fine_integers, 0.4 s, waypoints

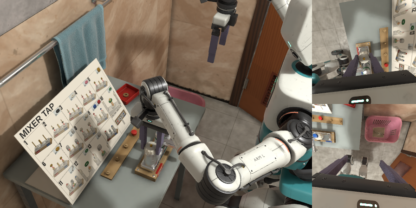R 389 -86 269, 0 0 -100, 0 -100 0, 128. L 444 354 121, 0 0 -100, 100 4 0, 43. Camera 167 950 942, 30 -66 -69, -89 -45 4
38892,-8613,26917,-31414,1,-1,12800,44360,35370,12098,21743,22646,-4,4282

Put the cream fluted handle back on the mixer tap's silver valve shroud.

38911,-8609,26885,-31417,1,-2,12800,44360,35368,11995,21745,22640,-1,5582
